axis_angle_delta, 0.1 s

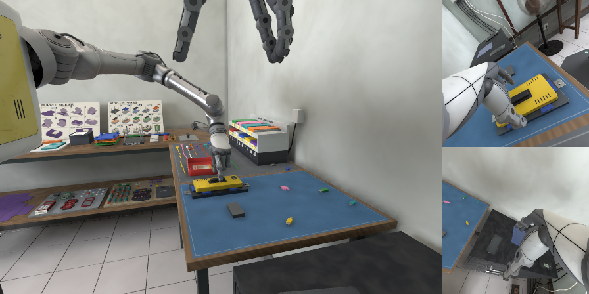R 514 -68 408, 0 0 -100, 100 0 0, 104, tips 9 -10 133, 25 112 135, 7 113 135, -11 113 131. L 503 396 60, -6 -6 -100, -23 97 -4, 60, tips 10 1 133, 16 -104 136, 6 -47 80, -11 -43 71. Base. Camera 491 -381 364, 4 97 -25, 100 -4 -2

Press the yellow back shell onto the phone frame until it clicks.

right position: 0.0 0.0 0.0
left position: 0.0 -0.1 1.7; rotation: -0.63 0.52 -0.58 0.1; gripper: 6.1; thumb: 0.0 0.0 0.0; index: 0.0 -0.1 0.0; middle: 0.0 0.0 0.0; ring: 0.0 0.0 0.0
base: 0.0 0.0 0.0
